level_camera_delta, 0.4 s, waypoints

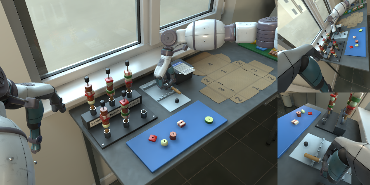R 136 759 991, 34 94 -6, -77 24 -59, 0, tips 24 46 132, 28 64 134, 9 54 89. L -256 459 445, 0 100 0, -15 0 -99, 119, tips 22 14 152, 30 -130 154, 6 -130 154. Base. Camera 1576, -2 62 78, 100 3 0

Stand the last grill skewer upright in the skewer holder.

R493476492502497505500t501508497i502493497m500500493 L500500500 B500500500
